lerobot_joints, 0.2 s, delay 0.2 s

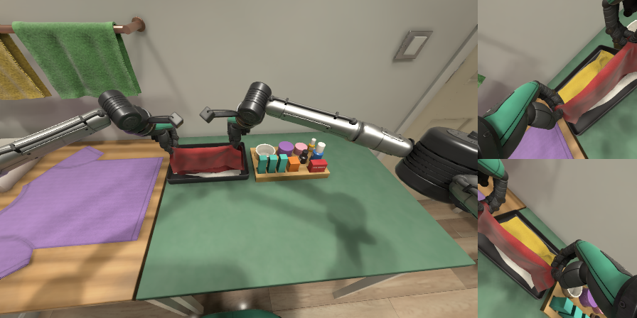R joints 85 32 -79 95 50 -72 55, 589 -39 915, 0 0 -100, 98 18 0, 0, tips 16 43 122, 23 57 125, 5 54 123, -10 43 56, -22 42 51. L joints 79 50 -72 102 54 -68 43, 585 168 906, -1 1 -100, -99 17 1, 0, tips 16 -44 122, 24 -57 125, 6 -54 124, -10 -43 56, -22 -42 51. Torso joints 227. Base. Head -5 36. Camera 150 -8 1280, 71 -7 -70, -9 -100 1
{"right_j1.pos": 85.0, "right_j2.pos": 31.6, "right_j3.pos": -79.0, "right_j4.pos": 95.2, "right_j5.pos": 49.6, "right_j6.pos": -72.1, "right_j7.pos": 55.1, "right_grip.pos": 0, "right_thumb_x.pos": 16.0, "right_thumb_y.pos": 43.2, "right_thumb_z.pos": 122.1, "right_index_x.pos": 22.5, "right_index_y.pos": 56.7, "right_index_z.pos": 124.7, "right_middle_x.pos": 4.8, "right_middle_y.pos": 54.0, "right_middle_z.pos": 123.0, "right_ring_x.pos": -10.1, "right_ring_y.pos": 43.4, "right_ring_z.pos": 55.8, "right_little_x.pos": -21.8, "right_little_y.pos": 41.6, "right_little_z.pos": 51.1, "left_j1.pos": 78.7, "left_j2.pos": 50.2, "left_j3.pos": -72.4, "left_j4.pos": 102.0, "left_j5.pos": 53.8, "left_j6.pos": -67.6, "left_j7.pos": 43.1, "left_grip.pos": 0, "left_thumb_x.pos": 15.7, "left_thumb_y.pos": -44.4, "left_thumb_z.pos": 121.6, "left_index_x.pos": 24.4, "left_index_y.pos": -56.5, "left_index_z.pos": 124.9, "left_middle_x.pos": 5.7, "left_middle_y.pos": -53.7, "left_middle_z.pos": 123.7, "left_ring_x.pos": -9.8, "left_ring_y.pos": -42.6, "left_ring_z.pos": 55.9, "left_little_x.pos": -21.8, "left_little_y.pos": -41.6, "left_little_z.pos": 51.0, "t1.pos": 226.5, "forward.pos": 0.0, "left.pos": 0.0, "turn_left.pos": 0.0, "pan.pos": -5.0, "tilt.pos": 36.1}

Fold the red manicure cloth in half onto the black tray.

{"right_j1.pos": 84.1, "right_j2.pos": 30.4, "right_j3.pos": -79.7, "right_j4.pos": 92.0, "right_j5.pos": 48.8, "right_j6.pos": -70.0, "right_j7.pos": 54.1, "right_grip.pos": 0, "right_thumb_x.pos": 18.6, "right_thumb_y.pos": 65.5, "right_thumb_z.pos": 111.1, "right_index_x.pos": 21.4, "right_index_y.pos": 44.7, "right_index_z.pos": 120.1, "right_middle_x.pos": 5.0, "right_middle_y.pos": 45.7, "right_middle_z.pos": 118.8, "right_ring_x.pos": -10.2, "right_ring_y.pos": 43.7, "right_ring_z.pos": 55.6, "right_little_x.pos": -21.2, "right_little_y.pos": 40.7, "right_little_z.pos": 51.6, "left_j1.pos": 77.4, "left_j2.pos": 48.9, "left_j3.pos": -73.0, "left_j4.pos": 99.2, "left_j5.pos": 52.5, "left_j6.pos": -65.4, "left_j7.pos": 42.5, "left_grip.pos": 0, "left_thumb_x.pos": 18.7, "left_thumb_y.pos": -65.2, "left_thumb_z.pos": 111.4, "left_index_x.pos": 21.1, "left_index_y.pos": -43.5, "left_index_z.pos": 119.6, "left_middle_x.pos": 5.2, "left_middle_y.pos": -43.7, "left_middle_z.pos": 118.6, "left_ring_x.pos": -9.9, "left_ring_y.pos": -42.8, "left_ring_z.pos": 55.6, "left_little_x.pos": -21.4, "left_little_y.pos": -41.6, "left_little_z.pos": 51.0, "t1.pos": 226.6, "forward.pos": 0.0, "left.pos": 0.0, "turn_left.pos": 0.0, "pan.pos": -5.0, "tilt.pos": 36.0}
